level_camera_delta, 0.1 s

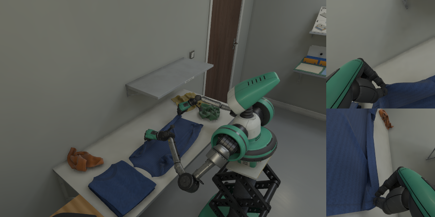R 121 1109 1682, -36 87 32, -85 -17 -50, 0, tips 15 36 125, 18 51 126, 6 45 62, -10 43 56, -22 42 51. L -125 1042 1266, -36 88 30, 79 46 -41, 0, tips 15 -39 125, 17 -53 126, 6 -45 63, -10 -43 56, -22 -42 51. Base. Camera 1170, -1 53 85, 100 2 0

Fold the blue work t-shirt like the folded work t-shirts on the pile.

R511508493503499505500t501521492i502480491m500500500r500500500l500500500 L522519485501503504500t502478492i503521492m500500500r500500500l500500500
